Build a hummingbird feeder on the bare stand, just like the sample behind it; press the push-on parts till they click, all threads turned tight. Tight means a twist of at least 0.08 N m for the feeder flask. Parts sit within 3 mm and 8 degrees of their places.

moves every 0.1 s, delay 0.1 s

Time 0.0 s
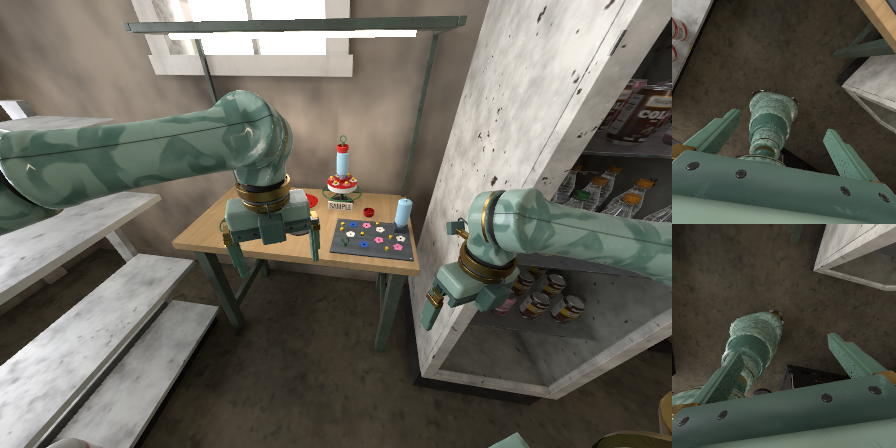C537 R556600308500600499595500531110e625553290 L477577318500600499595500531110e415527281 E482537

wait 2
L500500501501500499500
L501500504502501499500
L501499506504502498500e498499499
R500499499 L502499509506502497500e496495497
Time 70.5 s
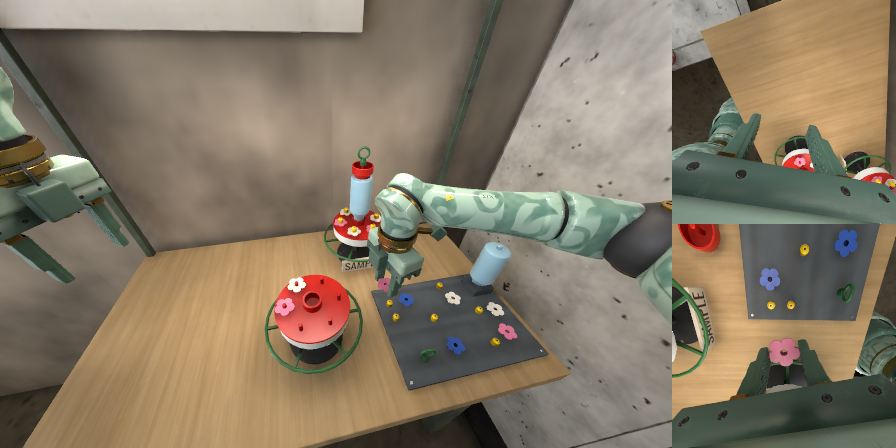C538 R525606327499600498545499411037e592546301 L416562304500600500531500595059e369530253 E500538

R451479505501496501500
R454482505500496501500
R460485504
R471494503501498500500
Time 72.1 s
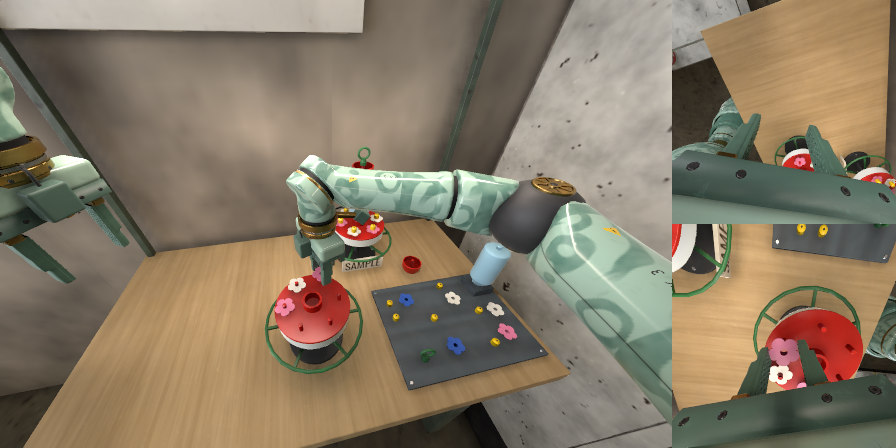C538 R493601329499600499552500415035e562544307 L416563304500600500531500595059e369530253 E500538

R501506501
R500505500
R500503499
hold
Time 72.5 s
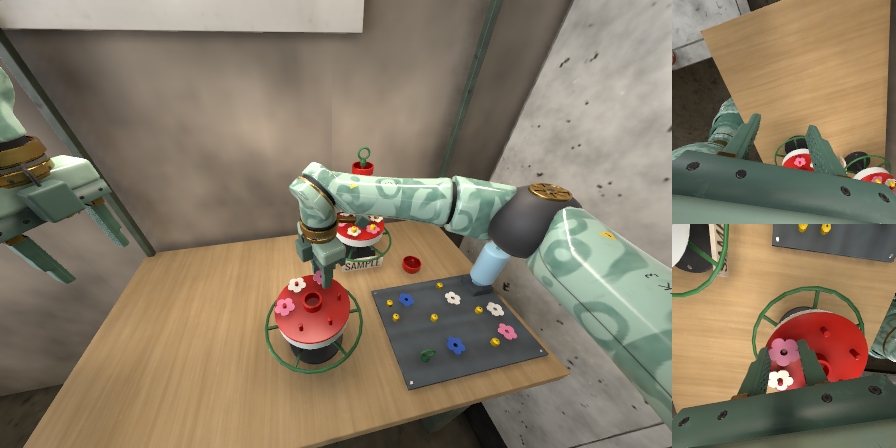C538 R493604329498600499553500415035e562546307 L416563304500600500531499595059e369530253 E500538

hold
hold
R500505500
R500510500
R500508500
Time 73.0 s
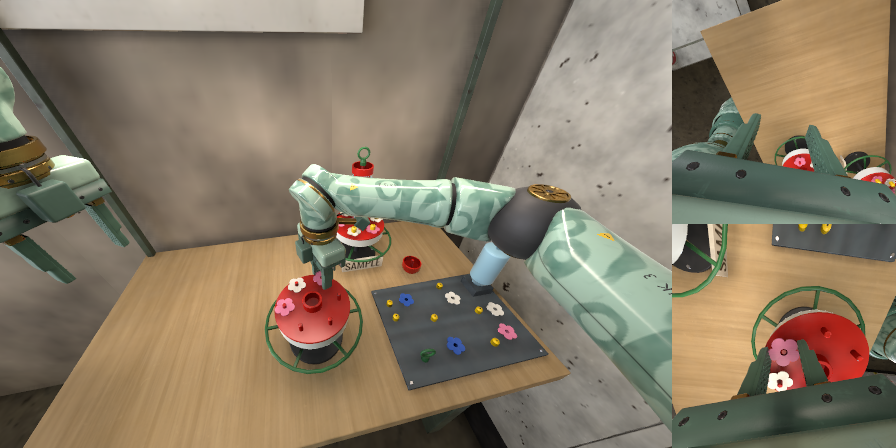C538 R493605329498600499553500415035e562546307 L416563304500600500531499595059e369530253 E500538

R500502500500500500510
R500500499500500500509
hold
hold
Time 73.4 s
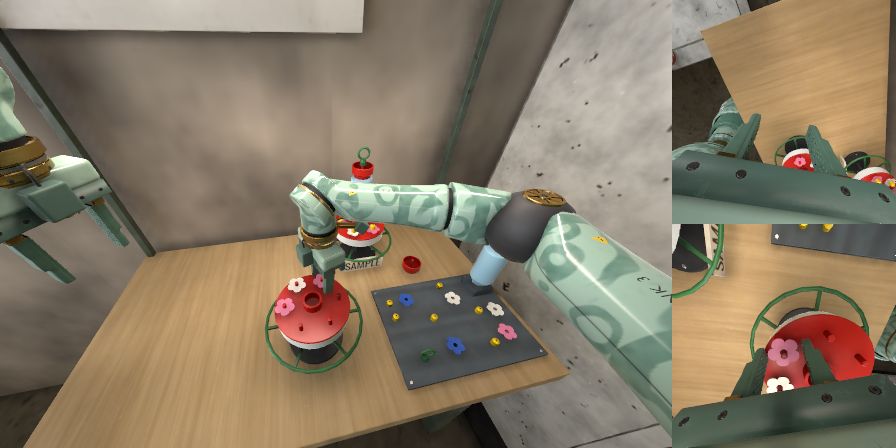C538 R493607329498600498553500415044e562547307 L416563304500600500531499595059e369530254 E500538

R501498501
R507492505
R515485510
R526484515500501500503
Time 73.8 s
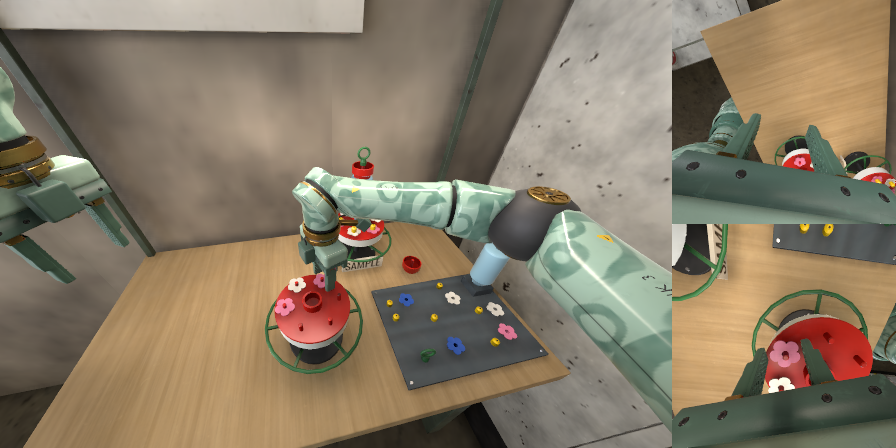C538 R495605331498600499553500415044e563547307 L417563304500600500531499595059e370530253 E500538

R536488517
R545497508500501500500
R550506496500501500500
R553511489500502499500e549508488
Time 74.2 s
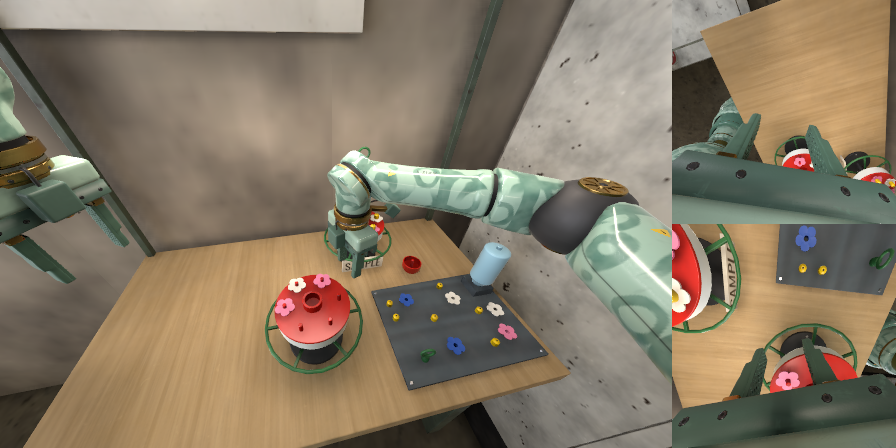C538 R511602335498600499552500414047e574543306 L416563304500600500531499595059e370530253 E500538

R553512488e547509485
R552513488499501500500
R552513488499501500500
R553514488499502499500
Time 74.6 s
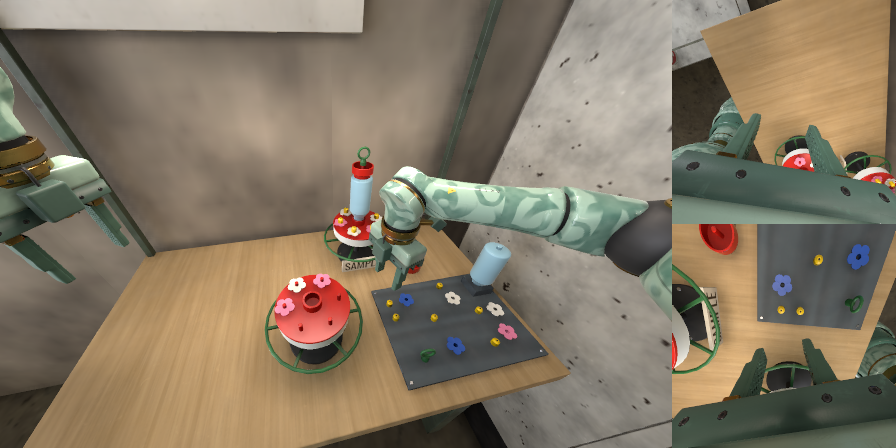C538 R530606332498600499550500413047e595546300 L416563304500600500531499595059e369530253 E500538

R553513488
R552513488500502500500
R552513489
R553513489499501499500
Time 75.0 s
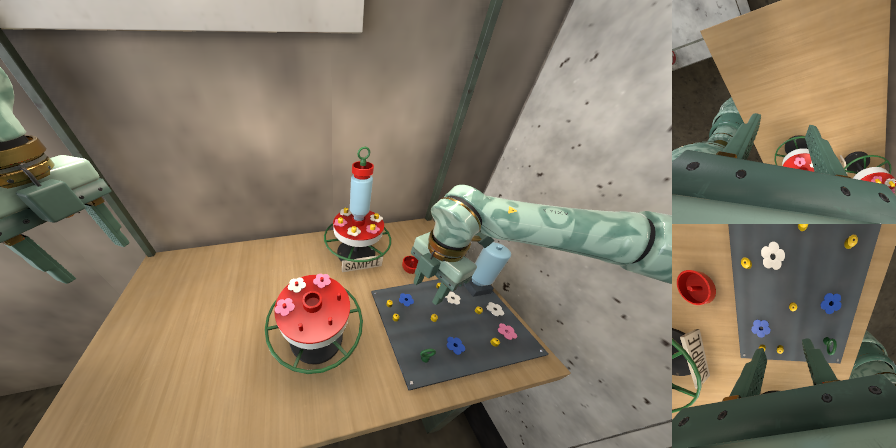C538 R555613326498600499548500412047e613548288 L416563304500600500531499595059e369530253 E500538

R553512488499501499500
R552512488
R552513488500502500500
R552514489
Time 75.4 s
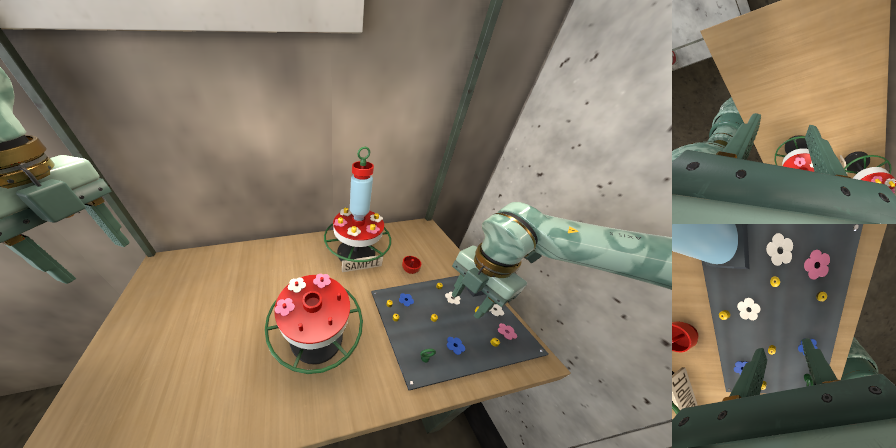C538 R577618322498600499547500412047e626549274 L416562304500600500531499595059e369530253 E500538

R551514489499502499500
R546514490
R539516491
R525519494500501500500
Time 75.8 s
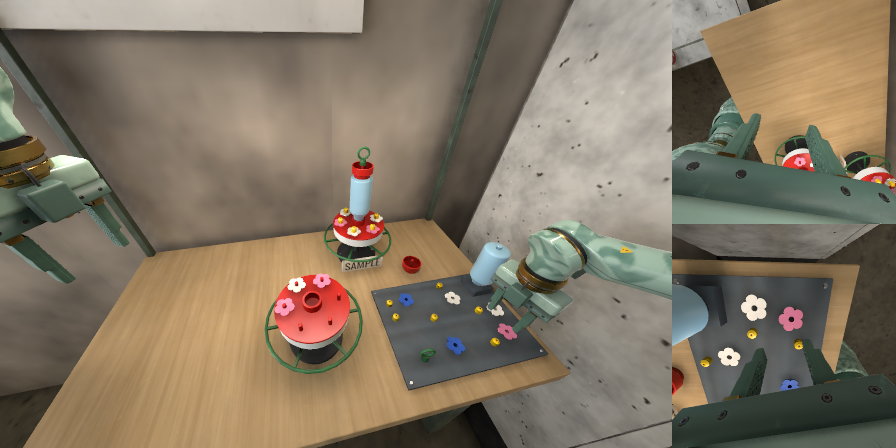C538 R598625318498600498544499410047e634550261 L416562304500600500531499595059e369530253 E500538

R513520497
R504513499
hold
R500499500
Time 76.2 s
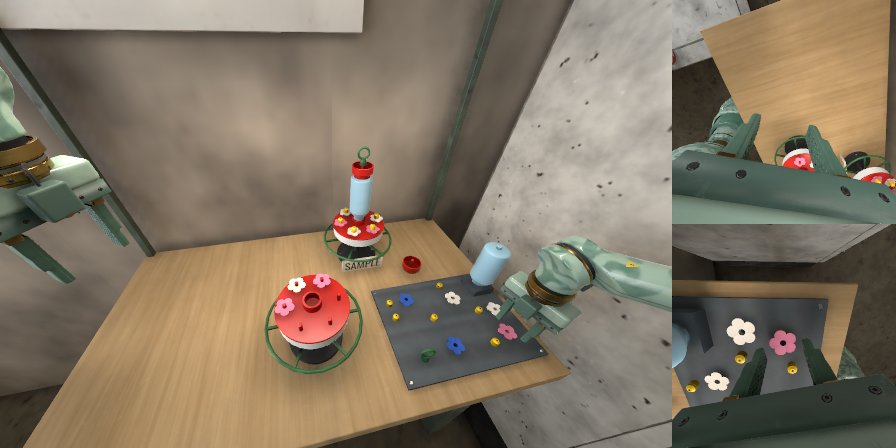C538 R603631317498600498544499410047e635552258 L416562304500600500531500595059e369530253 E500538

hold
R500500500
R499507500
R499514500
R500516500
